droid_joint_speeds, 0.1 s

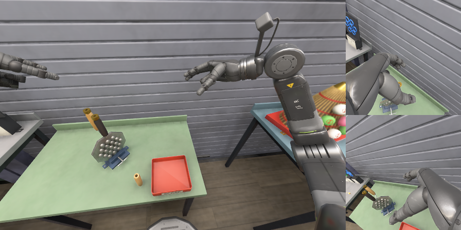R joints 63 44 -22 114 -93 74 -110, 451 -111 446, -11 85 -52, 99 13 -1, 96, tips 15 -12 123, 23 106 124, 6 106 125, -10 41 66, -21 39 60. L joints 7 112 31 127 85 -65 124, 427 290 503, 58 -54 -61, -64 -77 7, 78, tips 15 1 124, 24 -91 126, 6 -95 125, -10 -40 66, -21 -39 59. Torso joints 292. Base. Camera 96 -8 626, 74 -7 -66, -10 -100 0

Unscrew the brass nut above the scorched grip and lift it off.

[0.00, 0.00, 0.00, 0.00, 0.00, 0.00, 0.00, 0.00, 0.000, 0.000, 0.000, 0.000, 0.000, 0.000, 0.000, 0.000, 0.000, 0.000, 0.000, 0.000, 0.000, 0.000, 0.000, -0.11, -0.14, 0.00, -0.27, 0.47, 0.17, -1.06, 0.40, -0.001, -0.037, 0.003, 0.005, 0.042, 0.000, 0.000, 0.043, 0.000, 0.000, 0.000, 0.000, 0.000, 0.000, 0.000, 0.000, 0.000, 0.000, 0.00]
